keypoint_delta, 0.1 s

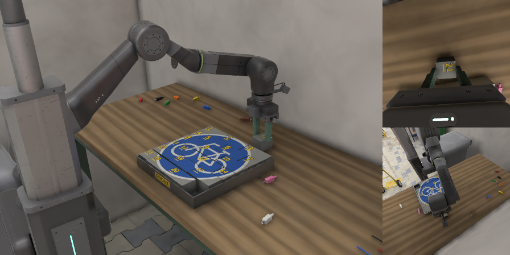R 191 657 1273, 0 100 0, 49 0 -87, 48. Camera 1555, -3 43 90, 100 7 0

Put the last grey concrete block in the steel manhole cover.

R500496500505501491495501509
